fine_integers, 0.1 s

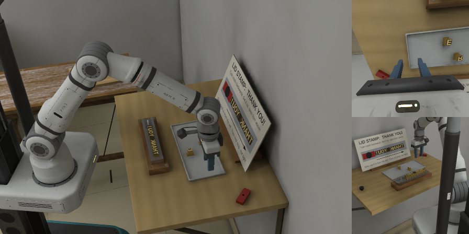R 624 -6 71, 0 0 -100, -34 94 0, 40. Camera 725 -1154 1242, -13 75 -64, 99 13 -5
62435,-647,7066,5397,-30931,-6,4020

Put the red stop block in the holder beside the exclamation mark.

67431,-4283,6089,10698,-29539,54,4020
